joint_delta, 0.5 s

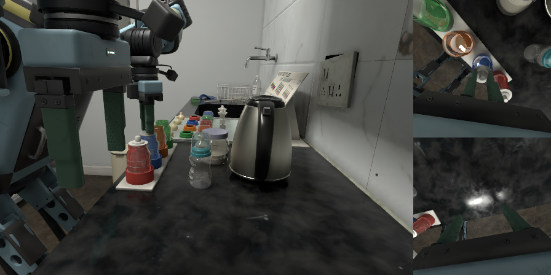R joints 113 81 -71 115 97 -105 35, 402 -431 180, 0 1 -100, -1 -100 -1, 89. L joints 142 3 -108 112 -71 66 -44, 343 -48 118, 1 -1 -100, 58 -81 2, 22. Torso joints 415. Base. Camera 534 -680 276, -5 96 -27, 100 6 3

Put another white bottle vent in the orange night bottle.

R500499500500500500501500 L523572524523528541456512 B500500500
